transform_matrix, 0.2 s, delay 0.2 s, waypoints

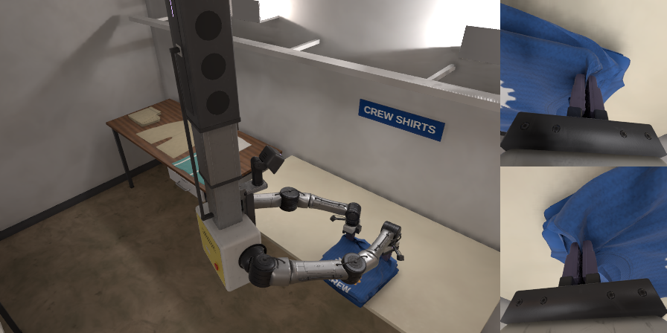R 701 -269 119, 0 0 -100, -100 4 0, 4. L 642 -77 119, 0 0 -100, 92 40 0, 3. Base. Camera -387 -1112 1529, 35 75 -55, 88 -46 -7
right matrix: -0.043 -0.999 0.000 0.701 -0.999 0.043 -0.001 -0.269 0.001 0.000 -1.000 0.119; gripper: 0.004
left matrix: -0.400 0.916 0.002 0.642 0.916 0.400 0.003 -0.077 0.002 0.003 -1.000 0.119; gripper: 0.003
base: 0.000 0.000 0.000

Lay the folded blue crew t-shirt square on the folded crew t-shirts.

right matrix: -0.036 -0.999 -0.002 0.703 -0.999 0.036 0.000 -0.268 0.000 0.002 -1.000 0.124; gripper: 0.005
left matrix: -0.401 0.916 0.000 0.645 0.916 0.401 0.003 -0.076 0.003 0.001 -1.000 0.126; gripper: 0.000
